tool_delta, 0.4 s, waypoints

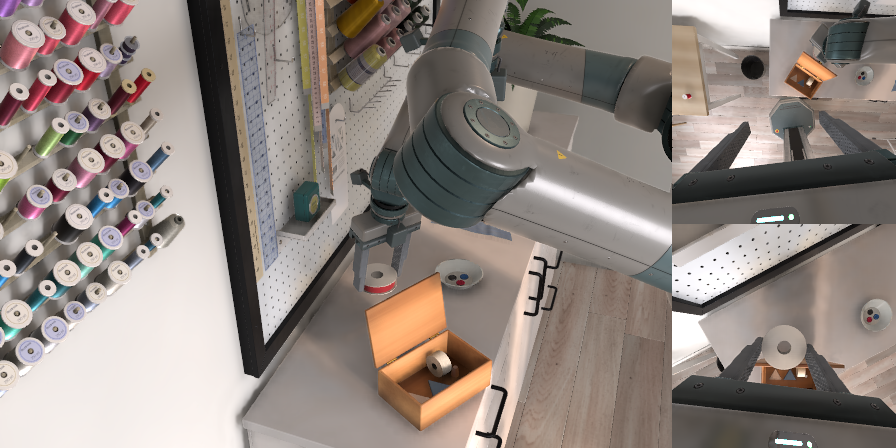R 45 834 1131, -11 98 18, 86 0 51, 77. L 167 498 914, 0 100 0, 21 0 98, 128. Camera 1059, -2 53 85, 100 5 0

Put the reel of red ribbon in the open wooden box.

R404515481500500502497 L500500500500500500500
